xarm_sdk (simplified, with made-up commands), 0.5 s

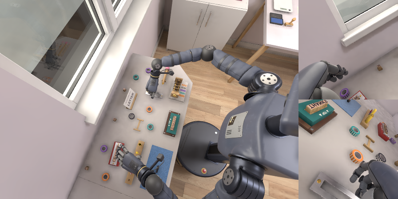R 580 -101 802, 0 0 -100, -15 99 0, 39, tips 15 10 115, 16 84 115, 6 44 74, -10 40 66, -21 39 60. L 520 321 933, 36 -22 -91, -93 1 -37, 96, tips 15 12 123, 21 -106 124, 4 -106 125, -13 -107 122, -28 -104 102. Base. Camera 407 282 1720, 18 -32 -93, -90 -44 -2
right.set_servo_cartesian([579.9, -100.8, 802.0, 179.8, -0.1, -171.2])
right.set_gripper_position(343)
right.move_thumb(14.8, 10.0, 114.5)
right.move_index(15.5, 83.6, 114.8)
right.move_middle(6.5, 43.9, 73.9)
right.move_ring(-9.9, 40.3, 66.0)
right.move_little(-21.4, 39.3, 59.7)
left.set_servo_cartesian([519.6, 321.1, 933.5, -157.9, -11.9, -95.1])
left.set_gripper_position(850)
left.move_thumb(15.0, 12.0, 123.1)
left.move_index(21.1, -105.6, 124.2)
left.move_middle(4.0, -106.2, 125.3)
left.move_ring(-12.6, -106.9, 121.5)
left.move_little(-28.1, -104.4, 102.2)
base.move(0.0, 0.0, 0.0)

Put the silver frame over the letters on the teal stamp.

right.set_servo_cartesian([580.2, -99.6, 791.6, 179.7, 0.0, -171.3])
right.set_gripper_position(300)
right.move_thumb(15.8, 15.0, 107.5)
right.move_index(15.5, 78.6, 107.8)
right.move_middle(6.5, 43.9, 74.0)
right.move_ring(-9.9, 40.3, 65.5)
right.move_little(-21.2, 39.3, 59.7)
left.set_servo_cartesian([519.5, 321.2, 933.5, -157.9, -11.9, -95.1])
